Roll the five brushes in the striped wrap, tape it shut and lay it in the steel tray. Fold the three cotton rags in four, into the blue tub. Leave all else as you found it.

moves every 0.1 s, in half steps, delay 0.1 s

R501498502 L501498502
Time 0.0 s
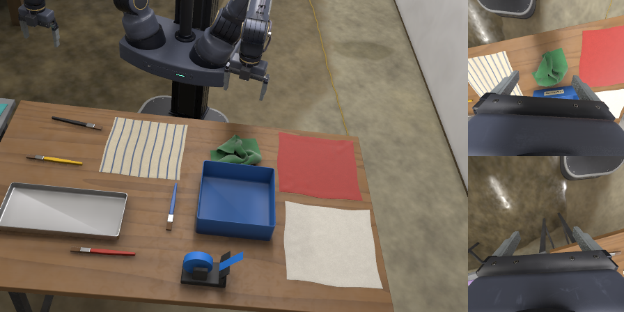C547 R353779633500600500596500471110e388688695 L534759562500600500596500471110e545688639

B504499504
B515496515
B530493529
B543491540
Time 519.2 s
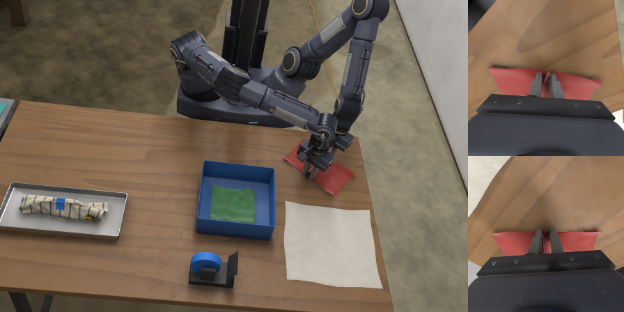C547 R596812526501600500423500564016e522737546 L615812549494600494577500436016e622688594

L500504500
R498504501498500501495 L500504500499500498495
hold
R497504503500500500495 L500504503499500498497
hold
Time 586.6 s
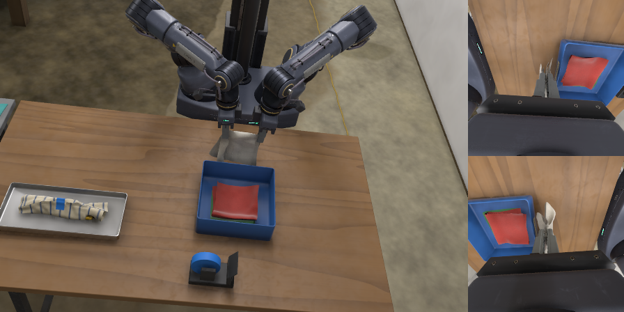C547 R521774527507600500503500600005e454699572 L548774526493600500497500400004e610692574

hold
hold
L501498502
hold
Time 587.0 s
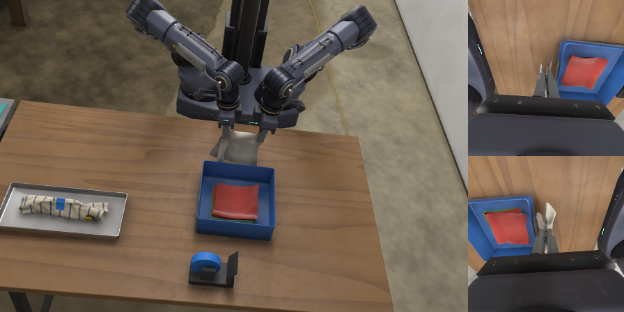C547 R521774527507600500503500600005e454699571 L549774526493600500497500400004e610692574

hold
R501498492 L501500492
R502500477 L503500479
R503502463 L504500462
R504502452 L504502452499500498500
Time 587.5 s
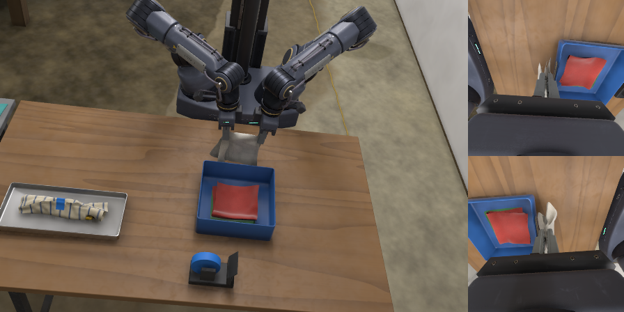C547 R521774523507600500503500600005e456701568 L549774523493600500496500400004e610693571

R501502446 L503502448
R501502446 L501502446
R500506450500502500500 L501506449500500500500
R498510452503502500500 L500510453503500500500
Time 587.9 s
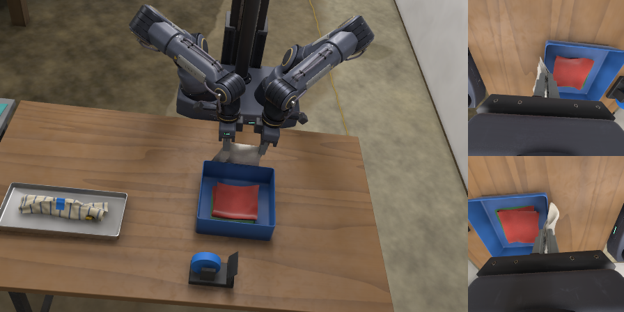C547 R522775511507600500503500600005e459706561 L549775511493600500497500400004e607698563

R498514452504500499500 L498516454504500499500
R498520454503500500500 L500520453504500499500
R499522459504500502500 L501522457503500500500
R500522463 L500522463503500500500
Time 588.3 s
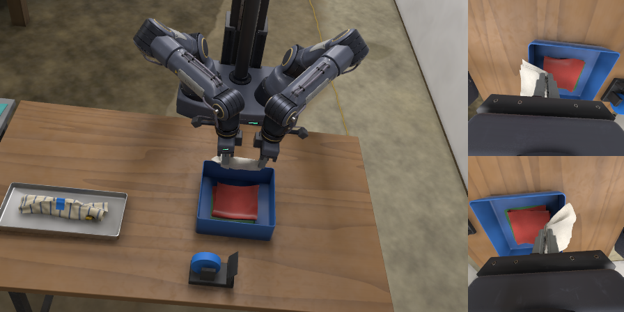C547 R522779501507600503503496600005e464713554 L549779500493600504497504400004e603705555

R498522470503500500500 L498522470503500500500
R498522476503500500500e509532477 L499522474503500500500
R497524479503500500500 L499524477503500500500
R499524480 L500524482503500500500
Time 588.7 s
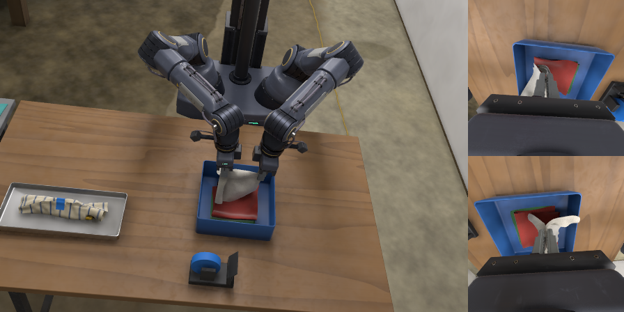C547 R521784494507600506503493600005e466719549 L549784493493600506497506400004e600710549

R500522482503500500500 L500522484
R500522484 L500522484502500499500
R500524484 L500522484503500500500
R499522483502500499500 L500522484
